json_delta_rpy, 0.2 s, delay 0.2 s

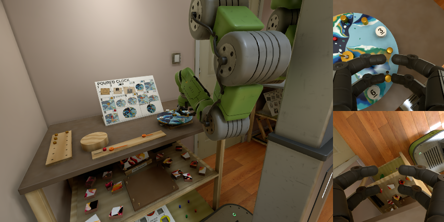R 369 -415 925, 0 0 -100, -86 51 0, 30, tips 18 -23 131, 18 23 131, -18 23 131, -18 -23 131. L 394 37 905, 38 -37 -85, -69 -72 0, 7, tips 19 12 131, 18 -11 130, -18 -12 131, -18 12 131. Base. Camera -230 537 1211, 81 -47 -34, -51 -86 -5

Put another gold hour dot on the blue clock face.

{}
